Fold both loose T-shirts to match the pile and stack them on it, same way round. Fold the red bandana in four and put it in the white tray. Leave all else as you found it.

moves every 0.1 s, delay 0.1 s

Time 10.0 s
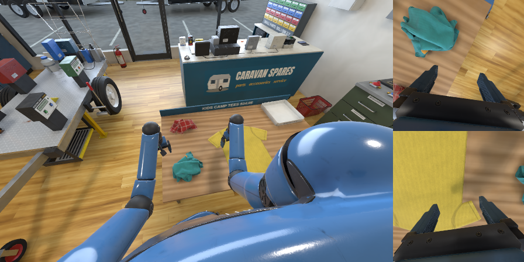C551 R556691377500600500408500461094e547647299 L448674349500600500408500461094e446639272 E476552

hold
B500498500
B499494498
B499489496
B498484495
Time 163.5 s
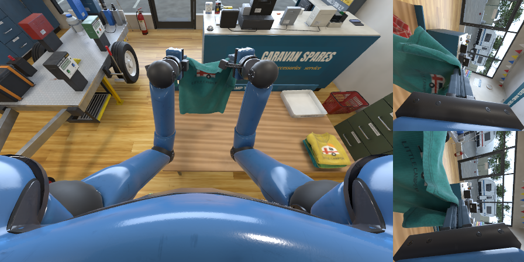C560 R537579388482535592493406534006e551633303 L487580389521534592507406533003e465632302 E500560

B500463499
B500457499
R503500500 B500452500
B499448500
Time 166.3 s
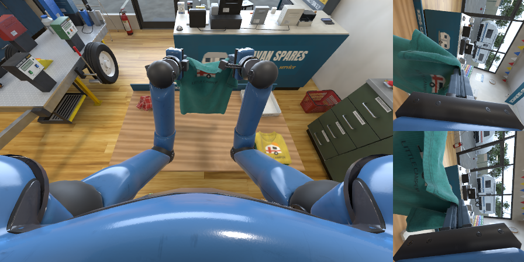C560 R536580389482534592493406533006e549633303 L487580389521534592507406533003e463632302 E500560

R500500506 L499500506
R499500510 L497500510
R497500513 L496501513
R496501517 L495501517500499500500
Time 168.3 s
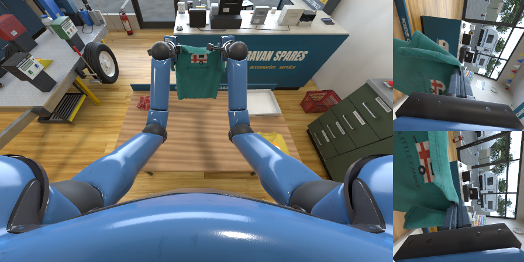C560 R531592437486536592495407536006e546618318 L476592437515536592506407536003e456618319 E500560

R500513517499501500500 L499513517500499500500
R501510514 L499510514500499500500
R501508511500501499500 L500508511
R501506508 L500506508500499500500
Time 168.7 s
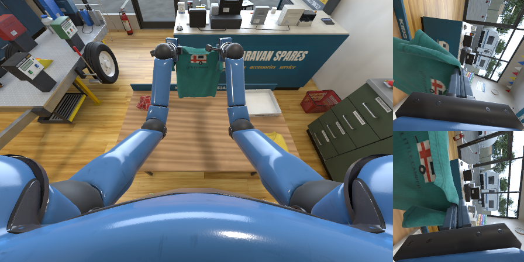C560 R531598445487537592495407537006e546615321 L475598445514537592505407536003e456614321 E500560

R500504506 L499504505
L500502502
R500500500
hold
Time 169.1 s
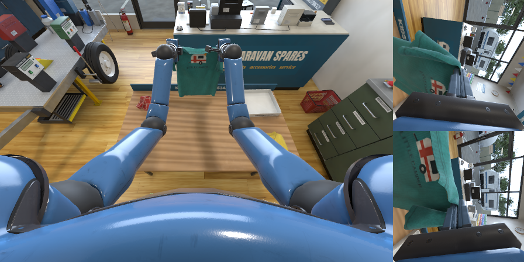C560 R531600448488537592494407537006e545613322 L475600448514537592505407537003e456613322 E500560

hold
hold
hold
R500499499
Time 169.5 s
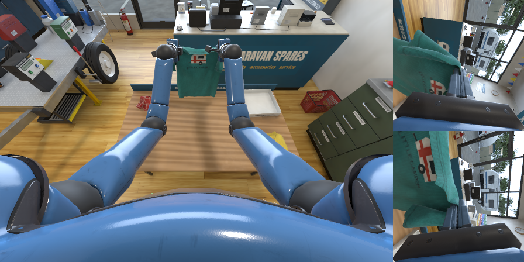C560 R531600448488537592494407537006e545613322 L475600448514537592505407537003e456613323 E500560

hold
L500499499
hold
hold
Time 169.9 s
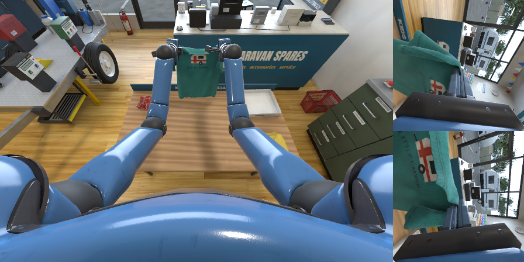C560 R531600448488537592494407537006e545613322 L475600448514537592505407537003e456613322 E500560

hold
hold
hold
hold
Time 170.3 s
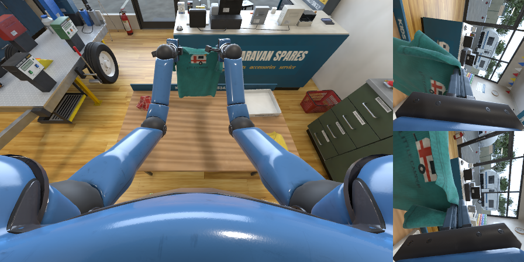C560 R531600448488537592494407537006e545613322 L475600448514537592505407537003e456613322 E500560

hold
hold
hold
R501505499499500500500 L499505499499500501500
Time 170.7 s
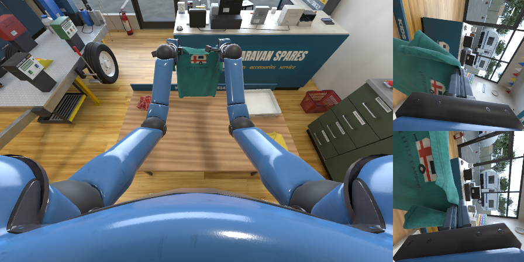C560 R531600448488537592494407537006e545613322 L475600448514537592505407537003e456613322 E500560

R502513498 L499513498498500501500
R502521495498500500500 L499521495498500500500
R502526491497500500500 L499526491498500500500
R502531484496501500500 L498531484496500501500
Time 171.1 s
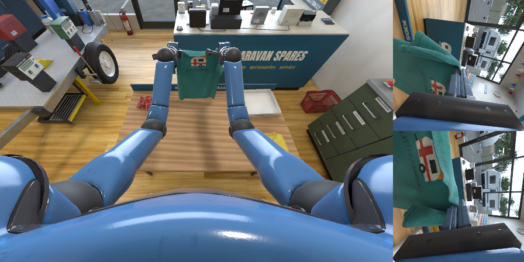C560 R532606447488539591495408539006e546615320 L475606447513539591506408539003e456615321 E500560

R501534477496501500500 L499534477496500501500
R500533471496500500500 L499533471496500501500
R500531468497500499500 L499530468496500501500
R500530467497500499500 L500529467496500500500
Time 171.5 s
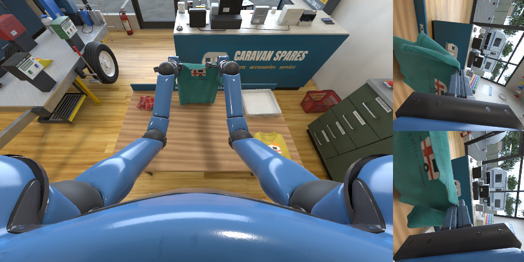C560 R532620437488545589495410544006e546625312 L474620438513545589507410544003e455625312 E500560

R500530467496500500500 L500531467497500500500
R500530468496500500500 L500531468497500501500
R500530468497500499500 L500530468497500501500
R500531467497500499500 L500530468497500500500
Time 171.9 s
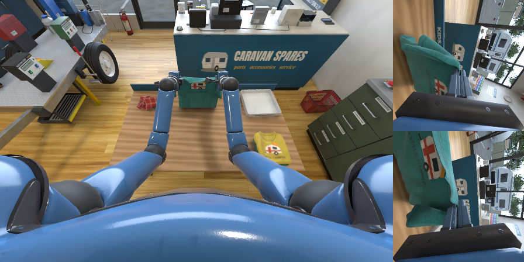C560 R532634423489549586494413549006e547635299 L474634423512549586508413548003e454635300 E500560

R500530467497500500500 L500530467497500500500
R499529467497500500500 L500529467497500501500
R499530467 L500530467497500501500
R500530467498500499500 L500530467497500500500
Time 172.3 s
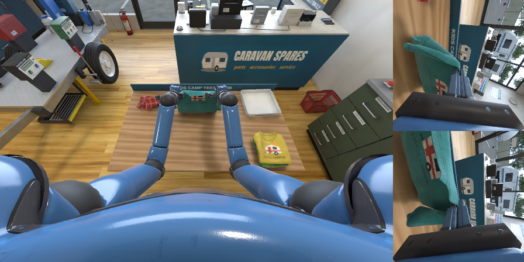C560 R532647409489553584494415552006e548643285 L474647409512553584508415552003e452643286 E500560

R500530468497500499500 L500529467498500500500
R500529468497500500500 L500529467498500500500
R500529467498500500500 L500530467498500500500
R500529467498500500500 L500529467498500501500
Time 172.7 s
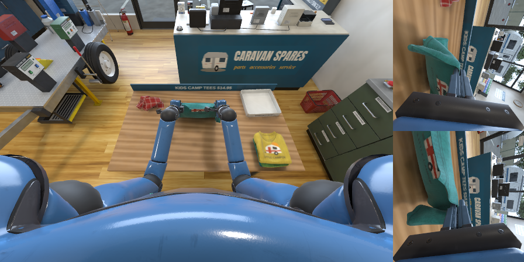C560 R532660394489556582493417556006e550648270 L474660394512556582508417555003e450648271 E500560

R500530467 L500529467498500501500
R500530467498500500500 L500529467498500500500
R500529467 L499530467498500500500
R500529467499500499500 L500529467
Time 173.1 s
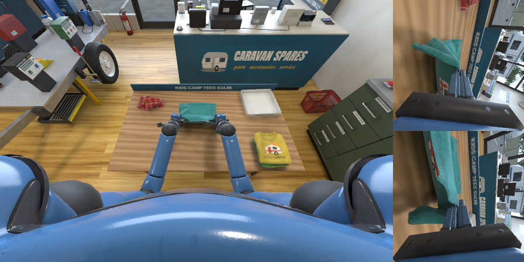C560 R531674380489558581493419558006e552651254 L473673380512558580509419558003e447651256 E500560

R500529467498500499500 L500529467498500500500
R500528466498500500500 L500528466
R500528466498500500500 L500527466498500500500
R500527465 L499526465
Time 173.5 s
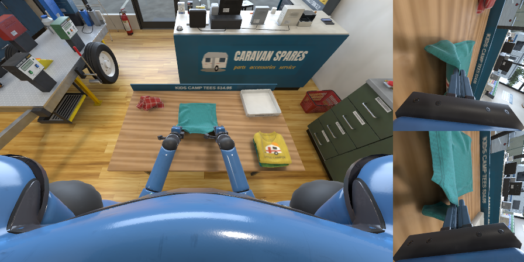C560 R531686365490560579493420560006e555650240 L473686365512560579509420560003e443650242 E500560

R500525464499500500500 L500525464499500500500
R500523462 L500524463499500500500
R500522462 L500522462
R499520461 L500520461
